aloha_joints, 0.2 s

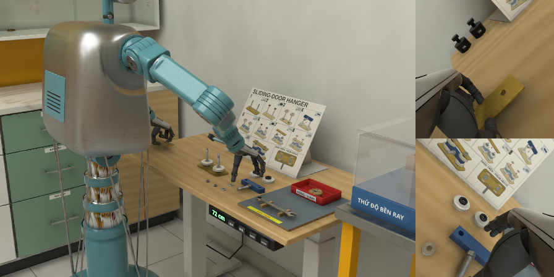R joints 29 70 -65 115 11 -47 78, 402 -344 55, 0 0 -100, 100 -8 0, 96, tips 15 -10 123, 21 104 125, 4 104 126. L joints 29 52 -67 111 4 -57 74, 406 231 18, 0 -1 -100, -100 1 0, 17, tips 18 -24 107, 17 -68 108, 6 -45 63. Torso joints 323. Base. Camera -743 -1645 749, 57 76 -31, 80 -60 0
[0.501, 0.901, -1.178, 1.935, 0.070, -0.997, 1.287, 0.18, 0.018, -0.024, 0.107, 0.017, -0.068, 0.108, 0.006, -0.045, 0.063, 0.500, 1.228, -1.138, 2.001, 0.192, -0.822, 1.355, 1.00, 0.015, -0.010, 0.123, 0.021, 0.104, 0.125, 0.004, 0.104, 0.126, 0.323, 0.000, 0.000, 0.000]

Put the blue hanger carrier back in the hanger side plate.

[0.502, 0.901, -1.178, 1.936, 0.071, -0.998, 1.287, 0.02, 0.018, -0.030, 0.104, 0.018, -0.059, 0.105, 0.006, -0.044, 0.064, 0.478, 1.188, -1.141, 1.947, 0.156, -0.811, 1.367, 1.00, 0.015, -0.010, 0.124, 0.021, 0.103, 0.125, 0.004, 0.104, 0.126, 0.323, 0.000, 0.000, 0.000]
